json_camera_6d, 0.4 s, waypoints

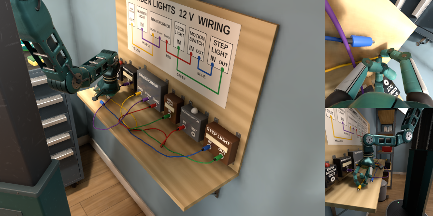R -271 -62 1302, -34 32 88, -35 -92 19, 21, tips 0 29 104, 12 7 149, -12 7 149. Base. Camera 690, 3 -83 -56
{"arm": {"position": [-0.271, -0.062, 1.302], "rotation": [-0.870, 0.247, -0.427, -0.353, -0.916, 0.190], "gripper": 0.021, "thumb": [0.000, 0.029, 0.104], "index": [0.012, 0.007, 0.149], "middle": [-0.012, 0.007, 0.149]}, "base": [0.000, 0.000, 0.000]}

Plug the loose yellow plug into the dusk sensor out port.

{"arm": {"position": [-0.273, -0.069, 1.297], "rotation": [-0.945, 0.152, -0.291, -0.226, -0.944, 0.240], "gripper": 0.006, "thumb": [0.000, 0.029, 0.104], "index": [-0.001, -0.001, 0.140], "middle": [0.001, -0.001, 0.140]}, "base": [0.000, 0.000, -0.001]}
